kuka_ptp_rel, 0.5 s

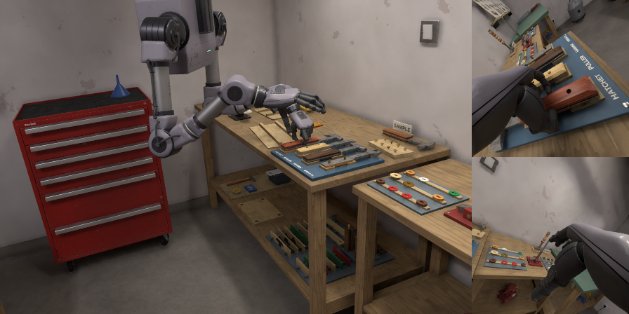R joints -5 12 136 18 -59 3, 494 -250 276, 53 18 -83, 82 13 56, 96, tips 15 -12 123, 26 105 124, 5 106 125, -16 106 122, -40 102 103. L joints -8 -3 114 21 -78 -41, 405 186 35, 0 0 -100, -75 66 -1, 18, tips 15 -24 109, 23 -68 110, 5 -45 62, -12 -43 56, -28 -40 51. Torso joints 600. Base. Camera 670 -1361 606, -32 88 -36, 95 31 -8

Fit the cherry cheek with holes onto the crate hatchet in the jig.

L: PTP_REL {A1 -0.13, A2 0.15, A3 -0.64, A4 0.19, A5 0.73, A6 -0.23}
L: GRIP(21.3)
L: SET_thumb({thumb_x -3.1, thumb_y 20.7, thumb_z 7.2})
L: SET_index({index_x 2.1, index_y -20.2, index_z 10.3})
